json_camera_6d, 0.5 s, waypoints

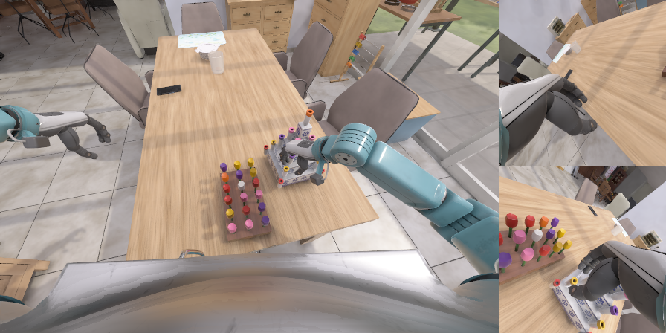R 136 0 545, 1 54 84, -60 -67 44, 38, tips 15 20 124, 21 73 125, 4 74 125. L -414 -55 455, 0 54 84, -7 84 -54, 41, tips 15 -19 124, 21 -75 126, 4 -75 125. Base. Head -2 57. Camera 672, 0 -54 -84
{"right": {"position": [0.136, 0.000, 0.545], "rotation": [-0.801, 0.506, -0.319, -0.599, -0.672, 0.436], "gripper": 0.038, "thumb": [0.015, 0.020, 0.124], "index": [0.021, 0.073, 0.125], "middle": [0.004, 0.074, 0.125]}, "left": {"position": [-0.414, -0.055, 0.455], "rotation": [0.998, 0.057, -0.034, -0.067, 0.840, -0.539], "gripper": 0.041, "thumb": [0.015, -0.019, 0.124], "index": [0.021, -0.075, 0.126], "middle": [0.004, -0.075, 0.125]}, "base": [0.000, 0.000, 0.000], "head": [-0.035, 0.999]}

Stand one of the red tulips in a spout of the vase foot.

{"right": {"position": [0.022, 0.044, 0.589], "rotation": [-0.487, 0.734, -0.472, -0.873, -0.409, 0.265], "gripper": 0.038, "thumb": [0.015, 0.020, 0.124], "index": [0.021, 0.074, 0.125], "middle": [0.004, 0.074, 0.125]}, "left": {"position": [-0.414, -0.055, 0.455], "rotation": [0.998, 0.057, -0.035, -0.067, 0.840, -0.538], "gripper": 0.042, "thumb": [0.015, -0.019, 0.124], "index": [0.021, -0.076, 0.126], "middle": [0.004, -0.076, 0.125]}, "base": [0.000, 0.000, 0.000], "head": [-0.036, 0.999]}
